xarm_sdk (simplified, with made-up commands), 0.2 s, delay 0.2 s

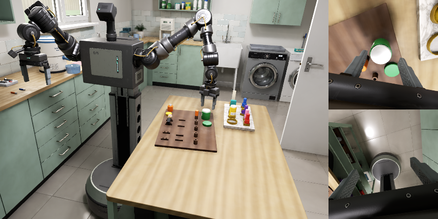R 586 -93 323, 0 0 -100, 0 -100 0, 110. L 41 627 98, 0 1 -100, 40 92 1, 66. Base. Camera 1441 753 665, -88 -25 -40, -29 96 3
right.set_servo_cartesian([585.6, -93.2, 323.4, 180.0, 0.0, 0.0])
right.set_gripper_position(850)
left.set_servo_cartesian([41.5, 626.6, 97.6, 179.7, -0.3, 156.3])
left.set_gripper_position(510)
base.move(0.0, 0.0, 0.0)

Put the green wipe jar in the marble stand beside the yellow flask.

right.set_servo_cartesian([585.2, -93.1, 323.6, 180.0, 0.0, -0.1])
left.set_servo_cartesian([43.2, 620.4, 92.7, 179.8, -0.2, 155.8])
base.move(-0.1, 0.0, 0.0)
